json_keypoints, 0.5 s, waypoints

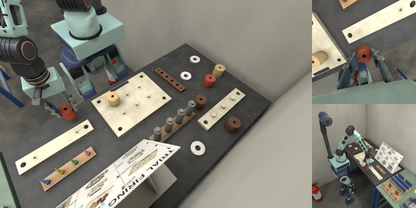R 283 -274 79, 0 -1 -100, -24 -97 1, 48. Base. Camera 751 -252 628, -38 39 -84, 69 73 3
{"arm": {"points": [282.5, -273.1, 199.4, 290.9, -241.1, 79.1, 274.5, -307.1, 79.7]}, "base": [0.0, 0.0, 0.000]}

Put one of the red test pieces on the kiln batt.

{"arm": {"points": [392.4, -139.4, 259.0, 398.9, -111.1, 139.0, 387.5, -168.2, 139.0]}, "base": [-0.2, -0.1, 0.000]}
